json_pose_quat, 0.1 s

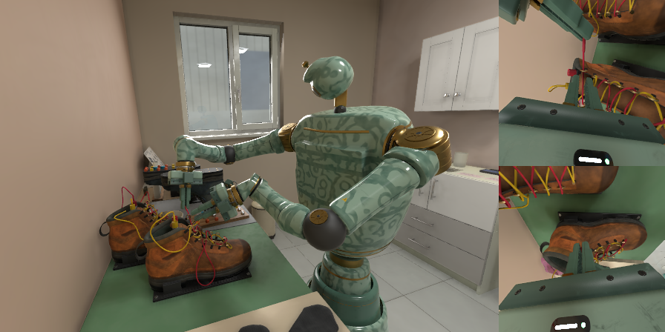R 547 -255 973, 18 28 -94, -98 0 -18, 4. L 532 -168 968, 87 -32 -37, -37 7 -93, 12. Base. Camera 710 511 1280, -48 -85 -22, -87 49 -3
{"right": {"position": [0.547, -0.255, 0.973], "rotation": [0.165, -0.705, 0.689, 0.036], "gripper": 0.004}, "left": {"position": [0.532, -0.168, 0.968], "rotation": [0.307, -0.492, 0.665, -0.470], "gripper": 0.012}, "base": [0.000, 0.000, 0.000]}

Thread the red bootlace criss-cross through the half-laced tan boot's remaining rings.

{"right": {"position": [0.547, -0.268, 1.008], "rotation": [0.138, -0.765, 0.628, -0.046], "gripper": 0.000}, "left": {"position": [0.521, -0.164, 0.973], "rotation": [0.307, -0.493, 0.665, -0.470]}}
